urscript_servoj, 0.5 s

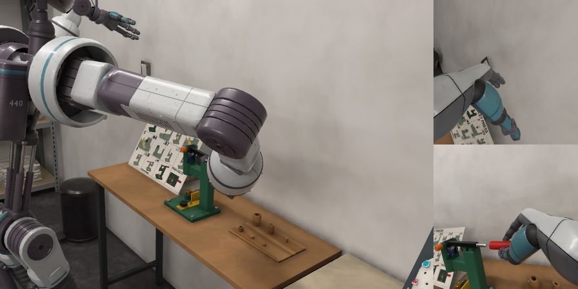R joints 75 96 -108 124 97 32 16, 506 -386 239, 53 63 -57, 84 -27 48, 7, tips 24 39 153, 26 77 155, 9 56 79. L joints 61 43 -4 106 61 -85 104, 756 336 645, 48 -84 -27, -71 -55 44, 119, tips 21 14 152, 30 -130 154, 6 -130 154. Torso joints 549. Base. Camera -735 -1159 837, 78 53 -33, 57 -82 5
servoj([1.3042, 1.6673, -1.8877, 2.1672, 1.6960, 0.5527, 0.2730]) # right
rq_move(240) # right
set_thumb([0.024, 0.039, 0.153]) # right
set_index([0.026, 0.077, 0.155]) # right
set_middle([0.009, 0.056, 0.079]) # right
servoj([1.0560, 0.7568, -0.0620, 1.8535, 1.0633, -1.4827, 1.8090]) # left
rq_move(0) # left
set_thumb([0.021, 0.014, 0.152]) # left
set_index([0.030, -0.130, 0.154]) # left
set_middle([0.006, -0.130, 0.154]) # left
set_torso([0.549])
set_base([0.000, 0.000, 0.0000])

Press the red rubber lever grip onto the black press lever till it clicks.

servoj([1.3016, 1.6599, -1.8842, 2.1787, 1.7136, 0.5518, 0.2496]) # right
rq_move(255) # right
set_thumb([0.028, 0.066, 0.144]) # right
set_index([0.029, 0.049, 0.143]) # right
set_thumb([0.021, 0.013, 0.152]) # left
set_base([0.000, 0.000, -0.0001])
